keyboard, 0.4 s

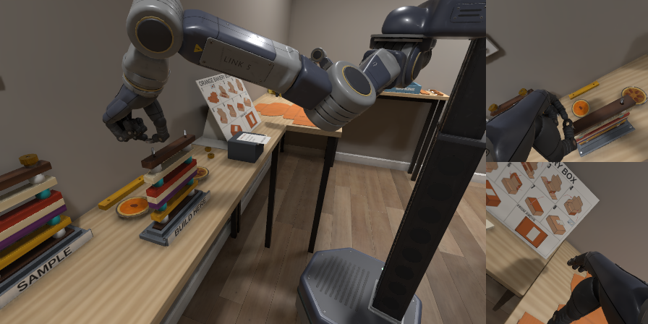R 244 268 1329, -5 100 3, -96 -6 27, 96, tips 15 -12 123, 21 106 124, 4 106 125, -13 107 122, -28 104 102. L -179 190 458, 16 97 20, 93 -8 -35, 6, tips 18 -31 107, 18 -61 108, 6 -44 65, -10 -43 57, -22 -41 52. Base. Camera 412, 1 44 90, 100 -2 0

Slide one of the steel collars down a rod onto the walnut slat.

L> f7 w1 x6
